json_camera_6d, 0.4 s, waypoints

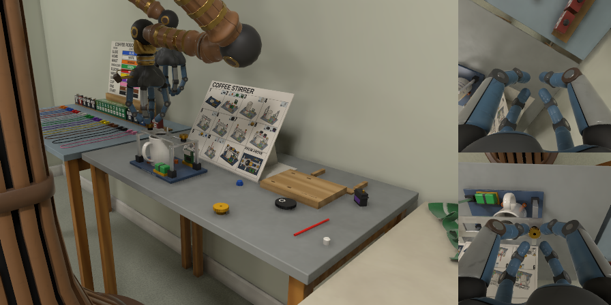R -278 -123 1298, -1 95 31, -1 -31 95, 36, tips 0 -28 179, 28 0 179, 0 28 179, -28 0 179. L -247 -261 1580, -1 95 31, -46 -28 84, 32, tips 0 26 179, 25 0 179, 0 -26 179, -25 0 178. Base. Camera 452, 1 -95 -31
{"right": {"position": [-0.278, -0.123, 1.298], "rotation": [-1.000, -0.004, -0.008, -0.006, -0.312, 0.950], "gripper": 0.036, "thumb": [0.000, -0.028, 0.179], "index": [0.028, 0.000, 0.179], "middle": [0.000, 0.028, 0.179], "ring": [-0.028, 0.000, 0.179]}, "left": {"position": [-0.247, -0.261, 1.580], "rotation": [-0.889, 0.132, -0.440, -0.459, -0.285, 0.842], "gripper": 0.032, "thumb": [0.000, 0.026, 0.179], "index": [0.025, 0.000, 0.179], "middle": [0.000, -0.026, 0.179], "ring": [-0.025, 0.000, 0.178]}, "base": [0.000, 0.000, 0.000]}

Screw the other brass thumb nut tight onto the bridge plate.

{"right": {"position": [-0.278, -0.103, 1.305], "rotation": [-1.000, -0.005, -0.030, -0.027, -0.310, 0.950], "gripper": 0.036, "thumb": [0.000, -0.028, 0.179], "index": [0.028, 0.000, 0.179], "middle": [0.000, 0.028, 0.179], "ring": [-0.028, 0.000, 0.179]}, "left": {"position": [-0.247, -0.260, 1.580], "rotation": [-0.888, 0.131, -0.440, -0.459, -0.284, 0.842], "gripper": 0.032, "thumb": [0.000, 0.026, 0.179], "index": [0.026, 0.000, 0.179], "middle": [0.000, -0.026, 0.179], "ring": [-0.026, 0.000, 0.179]}, "base": [0.000, 0.000, 0.000]}
